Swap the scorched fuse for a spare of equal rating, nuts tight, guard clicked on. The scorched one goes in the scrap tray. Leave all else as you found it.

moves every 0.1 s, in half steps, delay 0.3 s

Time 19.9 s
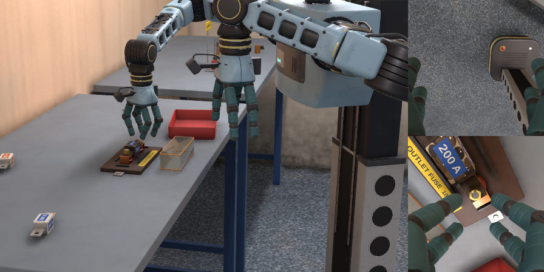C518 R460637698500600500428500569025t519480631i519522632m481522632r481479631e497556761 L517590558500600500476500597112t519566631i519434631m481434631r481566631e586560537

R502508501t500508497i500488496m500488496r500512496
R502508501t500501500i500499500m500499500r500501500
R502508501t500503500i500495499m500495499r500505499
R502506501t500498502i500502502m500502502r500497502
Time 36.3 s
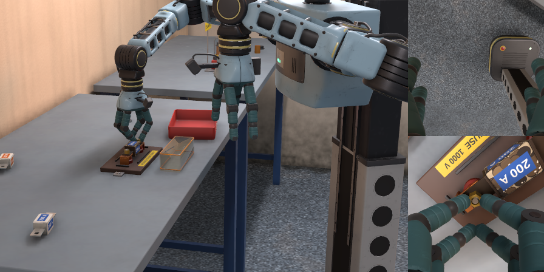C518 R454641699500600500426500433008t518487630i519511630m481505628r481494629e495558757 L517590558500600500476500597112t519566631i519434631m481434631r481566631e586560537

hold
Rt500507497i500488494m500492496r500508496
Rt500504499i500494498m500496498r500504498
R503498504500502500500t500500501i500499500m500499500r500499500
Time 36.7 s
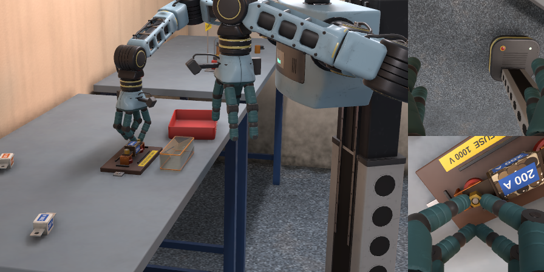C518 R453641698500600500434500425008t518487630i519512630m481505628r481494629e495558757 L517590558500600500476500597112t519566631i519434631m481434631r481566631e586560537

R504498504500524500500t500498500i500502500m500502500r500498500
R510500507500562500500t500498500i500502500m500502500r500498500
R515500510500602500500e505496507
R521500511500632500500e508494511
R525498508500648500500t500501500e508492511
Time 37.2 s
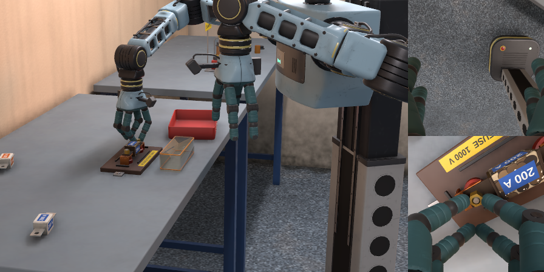C518 R454641699500600500429500430012t518486630i519514631m481507629r481492629e495558757 L517590558500600500476500597112t519566631i519434631m481434631r481566631e586560537

R528498503500656500500
R526500497500660500500
R524500492498660499500
R522500487498660499500e496498494
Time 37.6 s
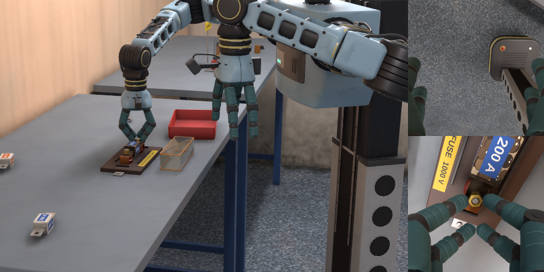C518 R457641700500600500400500493014t518485630i519515631m481508629r481491629e496557759 L517590558500600500476500597112t519566631i519434631m481434631r481566631e586560537

R520498483500660500500t500501499e494494490
R513498484500634500500e494492490
R508500488500586500500
R504500496500542500500t500502499
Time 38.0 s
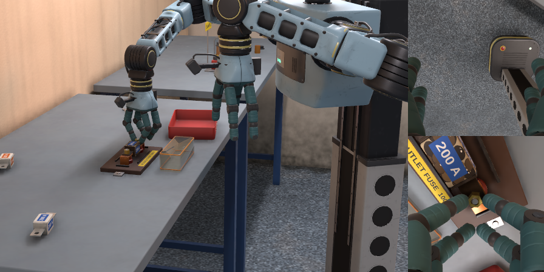C518 R461641698500600500432500573013t518485631i519515631m481508629r481491629e497557760 L517590558500600500476500597112t519566631i519434631m481434631r481566631e586560537

hold
hold
hold
hold
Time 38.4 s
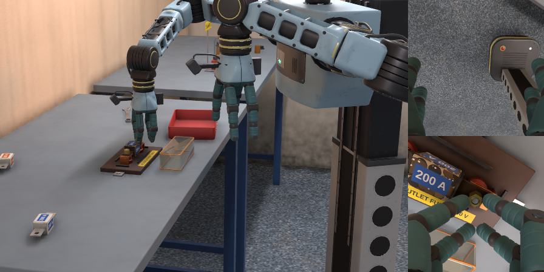C518 R462641696500600500474500597012t518486630i519515631m481508629r481491629e496556759 L517590558500600500476500597112t519566631i519434631m481434631r481566631e586560537

Rt501497501i500496500m500502502r500499502
R499498502500498500500
R499498502500492500500
R499500502500480500500t500501500i500496498m500497499r500503499
R497500505500454500500t500506498i500491495m500491495r500509495
R495500511500422500500t500509497i500486493m500487493r500513493
R490498515500390500500t500507498i500489495m500491496r500509496
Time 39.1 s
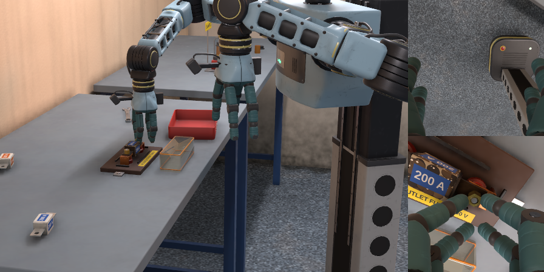C518 R462641697500600500473500596011t519485630i519512631m481510631r481490631e496556759 L517590558500600500476500597112t519566631i519434631m481434631r481566631e586560537

R487498516500364500500t500507498i500488495m500491496r500509496e503498504
R482498513500350500500t500507497r500509495e500498500
R478498512500344500500t500508497i500486494m500489495r500511495e497498496
R477498506500340500500e495502493
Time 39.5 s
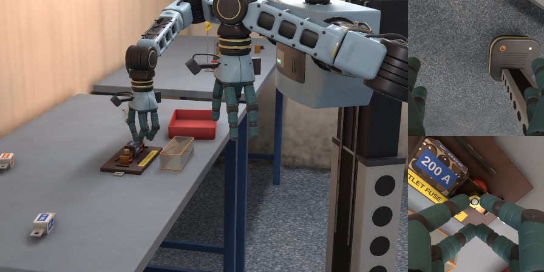C518 R461641698500600500441500581009t519487630i519511630m481506628r481494629e497557760 L517590558500600500476500597112t519566631i519434631m481434631r481566631e586560537

R478498500500340500500e492502489
R479498494500340500500e489504486
R480498490500348500500e488502483
R488498492499388502500e491502487
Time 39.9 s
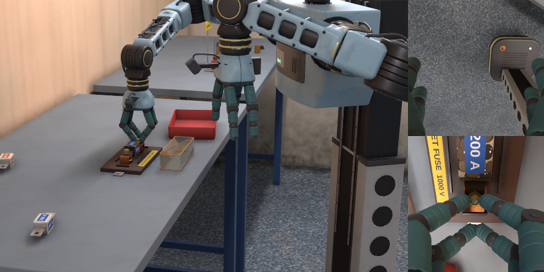C518 R457641700500600500400500509008t519487630i519511630m481506628r481494629e496557759 L517590558500600500476500597112t519566631i519434631m481434631r481566631e586560537

hold
R500498500500474500500
Ri500488495m500491496r500509496
Rt500508497i500486494m500490495r500511495
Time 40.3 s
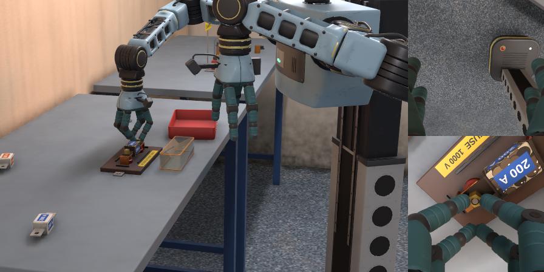C518 R454641698500600500426500433008t519487630i519511630m481506629r481494629e495557757 L517590558500600500476500597112t519566631i519434631m481434631r481566631e586560537

hold
hold
R503498504500502500500t500504499i500492497m500495498r500505498
R503498504500510500500t500499500i500500499m500499500r500499500
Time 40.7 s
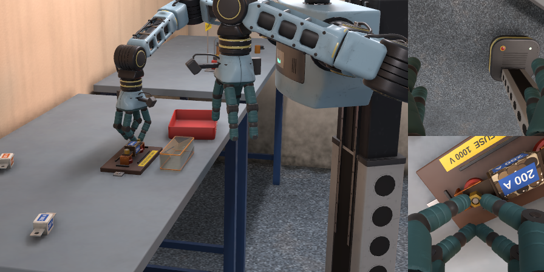C518 R454641698500600500434500425008t519487630i519512630m481506629r481494629e495557757 L517590558500600500476500597112t519566631i519434631m481434631r481566631e586560537

R508498506500542500500t500498500i500502500m500502500r500498500
R513500509499582502500t500498500i500502500m500502500r500498500
R520500510499618502500e509498513
R522500509500642500500t500501500e509498513
R526498506498652499500e508494511
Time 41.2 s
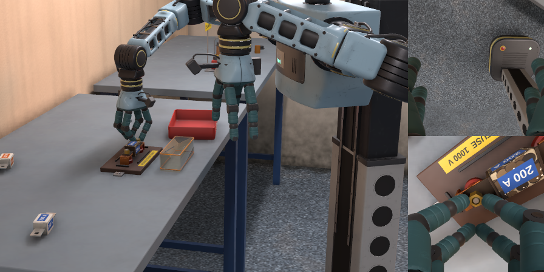C518 R454640699500600500425500434012t519486630i519514631m481507629r481492630e495558757 L517590558500600500476500597112t519566631i519434631m481434631r481566631e586560537

R527498500498658499500e508496511
R526498493500660500500e503498504
R523500489500660500500t500502500e500498500
R521500486500660500500e494496490
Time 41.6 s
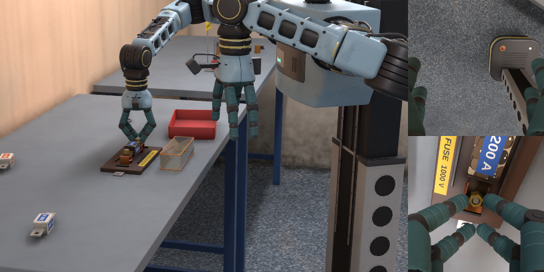C518 R457641700500600500400500505013t519486630i519515631m481508629r481492629e496557759 L517590558500600500476500597112t519566631i519434631m481434631r481566631e586559537

R515500483500652500500
R511500488500610500500t500502499
R505500494500564500500
hold
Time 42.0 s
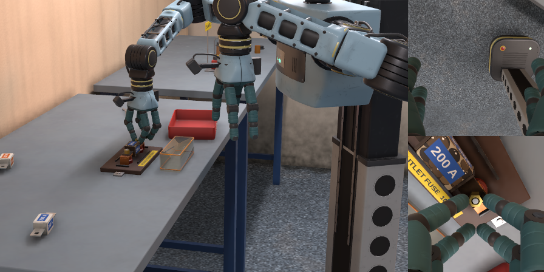C518 R461640698500600500441500581013t519486631i519515631m481508629r481492629e497557760 L517590558500600500476500597112t519566631i519434631m481434631r481566631e586560537

Rt500502499
hold
hold
hold
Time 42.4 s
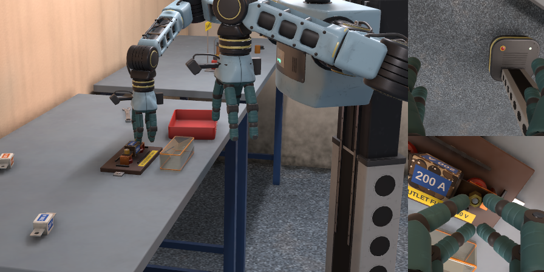C518 R462641696500600500475500597013t518486630i519515631m481508629r481492629e496557759 L517590558500600500476500597112t519566631i519434631m481434631r481566631e586559537

Rt500498501i500496500m500502502r500498501
R502500501500498500500t500497501
R501500503500490500500i500496500
R501500503500478500500t500501500i500497499m500498499r500502500
R499500506500452500500t500506498i500492496m500491496r500509496
R495500511500424500500t500510496i500486493m500485493r500514493
R490498515500390500500t500507497i500489494m500490495r500510495e503500504
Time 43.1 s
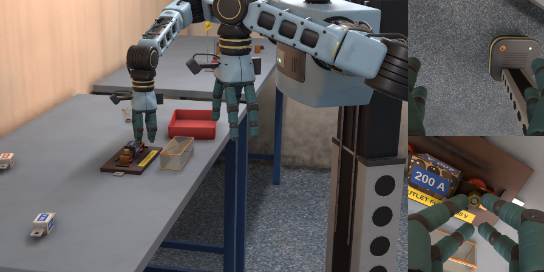C518 R462640697500600500474500597011t518485630i519512631m481510631r481490630e496557759 L517590558500600500476500597112t519566631i519434631m481434631r481566631e586559537

R486498515500364500500t500506498i500490496m500493497r500507497e503498504
R482498513500350500500t500507498i500489495m500491496r500509496e500498500
R478498512500344500500t500508497i500487494m500490495r500510495e497500496
R477498506500340500500i500486494m500489495r500511495e495500493
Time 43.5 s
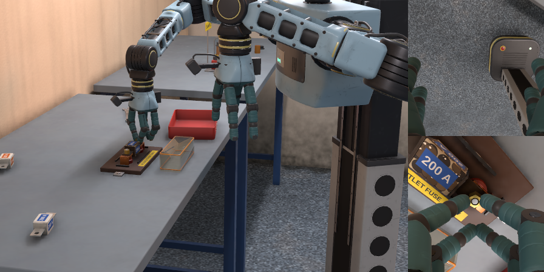C518 R461641698500600500441500581008t518487630i519511630m481506629r481494629e497557760 L517590558500600500476500597112t519566631i519434631m481434631r481566631e586560537

R478498500500340500500t500509497e492504489
R479498494500340500500e488502483
R480498490499348502500e488502483
R487498491499388502500
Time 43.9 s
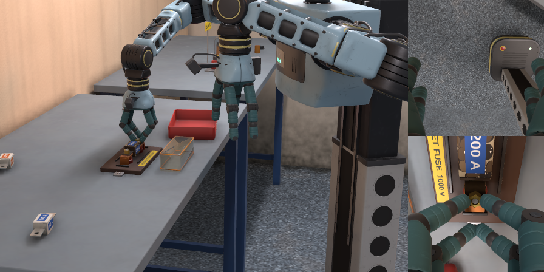C518 R457641700500600500400500509008t518487630i519511630m481506629r481494629e496557759 L517590558500600500476500597112t519566631i519434631m481434631r481566631e586560537

hold
R498498499500474500500
Rt500506498i500488495m500491496r500509496
Rt500503499i500493497m500496498r500504498
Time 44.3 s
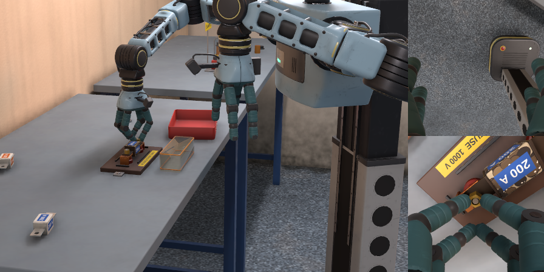C518 R454641699500600500426500433008t518487630i519512630m481506629r481494629e495557757 L517590558500600500476500597112t519566631i519434631m481434631r481566631e586560537

Rt500502499i500494498m500498499r500502499
hold
Rt500502499i500497499m500498499r500502499
R503500504500502500500t500501500i500499500m500499500r500501500
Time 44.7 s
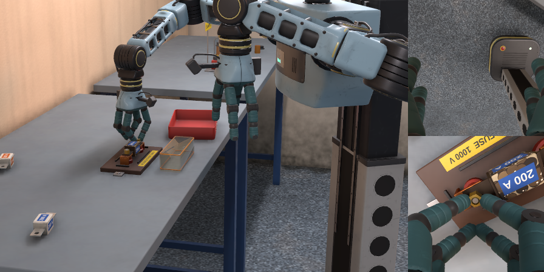C518 R453640698500600500434500425009t518487630i519512630m481506629r481493629e495557757 L517590558500600500476500597112t519566631i519434631m481434631r481566631e586560537

R506500505500526500500t500498500i500502500m500502500r500498500
R512500508500564500500t500497500i500503500m500503500r500497500
R517500511500602500500
R521500511500630500500t500501500e508496511
R525498508500648500500t500501500e508494511
R528498503500656500500e508494511
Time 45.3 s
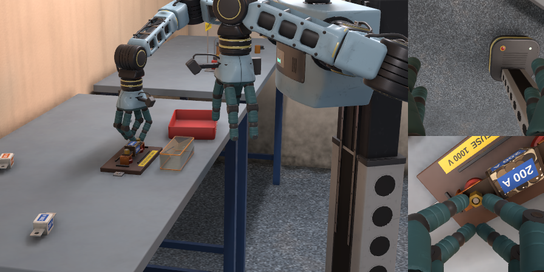C518 R454640699500600500425500434013t518485630i519514631m481508630r481492629e495558757 L517590558500600500476500597112t519566631i519434631m481434631r481566631e586560537

R527498496500660500500i500499500e505496507
R525500490500660500500m500501500r500499500e500500500
R522500487500660500500i500501500m500505501r500495501e497500496
R518498482500660500500t500499500i500501500m500506501e495498493
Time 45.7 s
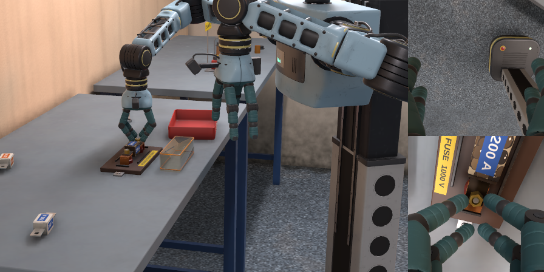C518 R457640700500600500400500505015t518485630i519516631m481509630r481490629e497557760 L517590558500600500476500597112t519566631i519434631m481434631r481566631e586560537

R514498485500634500500t500499501e494496490
R510500489500586500500
Rr500498500
hold
